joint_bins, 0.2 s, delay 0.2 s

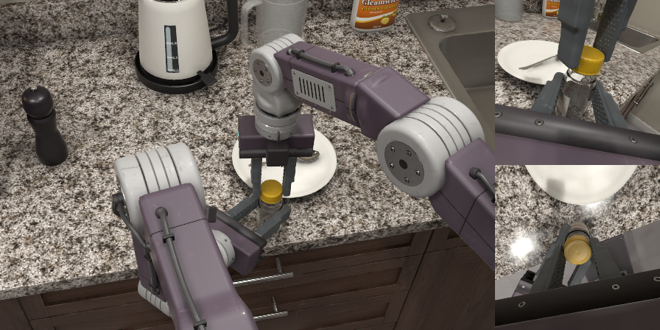R joints -27 66 43 0 72 -145, 529 48 112, 0 0 -100, -15 -99 0, 38. L joints 9 76 106 121 77 -2, 531 45 57, 62 -74 -24, -77 -64 0, 42. Torso joints 777. Camera -134 248 946, 64 -15 -75, -21 -98 2

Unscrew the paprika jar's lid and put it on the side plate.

128 127 126 128 131 128 63 128 128 128 128 128 128 70 128
